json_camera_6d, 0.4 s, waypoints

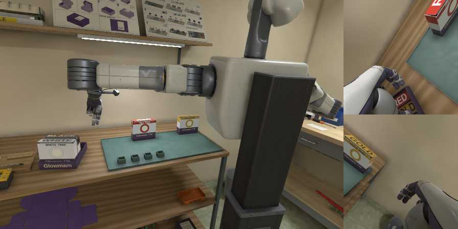R 435 -24 1277, -11 92 39, -42 -39 82, 55, tips 15 11 124, 23 82 125, 6 82 126, -10 40 66, -21 39 60. L -402 41 1028, -18 98 -1, 20 3 -98, 52, tips 15 -13 124, 24 -80 126, 6 -80 126, -10 -41 65, -22 -39 58. Camera 564, 7 -95 -31
{"right": {"position": [0.435, -0.024, 1.277], "rotation": [-0.902, 0.072, -0.426, -0.418, -0.394, 0.819], "gripper": 0.055, "thumb": [0.015, 0.011, 0.124], "index": [0.023, 0.082, 0.125], "middle": [0.006, 0.082, 0.126], "ring": [-0.010, 0.040, 0.066], "little": [-0.021, 0.039, 0.060]}, "left": {"position": [-0.402, 0.041, 1.028], "rotation": [0.962, 0.178, 0.205, 0.203, 0.032, -0.979], "gripper": 0.052, "thumb": [0.015, -0.013, 0.124], "index": [0.024, -0.080, 0.126], "middle": [0.006, -0.080, 0.126], "ring": [-0.010, -0.041, 0.065], "little": [-0.022, -0.039, 0.058]}}

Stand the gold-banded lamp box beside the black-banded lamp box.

{"right": {"position": [0.436, -0.024, 1.277], "rotation": [-0.901, 0.071, -0.427, -0.419, -0.394, 0.818], "gripper": 0.055, "thumb": [0.015, 0.012, 0.124], "index": [0.023, 0.082, 0.125], "middle": [0.006, 0.082, 0.126], "ring": [-0.010, 0.041, 0.066], "little": [-0.021, 0.039, 0.060]}, "left": {"position": [-0.270, 0.020, 1.115], "rotation": [0.952, 0.166, 0.256, 0.251, 0.052, -0.967], "gripper": 0.052, "thumb": [0.015, -0.013, 0.124], "index": [0.024, -0.081, 0.126], "middle": [0.006, -0.081, 0.126], "ring": [-0.010, -0.040, 0.066], "little": [-0.021, -0.039, 0.059]}}
